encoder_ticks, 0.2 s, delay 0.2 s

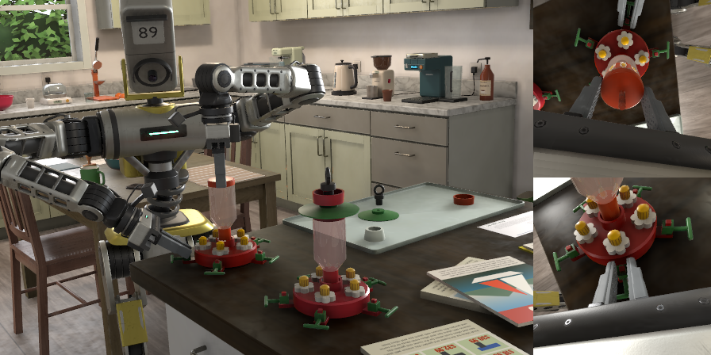R joints 100 50 -120 115 -53 16 -47, 426 -43 33, 19 80 -57, 97 -23 0, 15. L joints 113 19 -92 86 -69 96 -39, 442 42 182, 0 0 -100, -96 29 0, 55. Torso joints 408. Base. Camera 1742 -346 486, -91 34 -22, 36 93 -5
3184,2614,680,3355,1443,2229,1514,15,3329,2261,997,3023,1262,3145,1601,55,408,0,0,2048

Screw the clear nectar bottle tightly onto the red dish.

3184,2614,680,3355,1443,2230,1514,0,3283,2266,1058,3033,1213,3180,1074,52,407,0,0,2048
